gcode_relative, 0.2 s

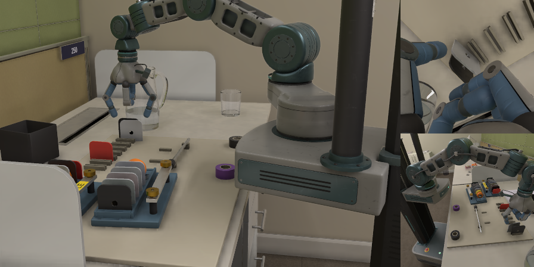R 674 -171 106, 0 0 -100, 90 43 0, 81, tips 0 -50 157, -17 0 123, 0 50 158, 22 0 94. Base. Camera -241 1024 480, 47 -84 -29, -87 -48 -1

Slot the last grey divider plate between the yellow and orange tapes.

G91 G1 X-0.8 Y-0.1 Z-17.9 A0.0 B0.0 C0.0 S80.0
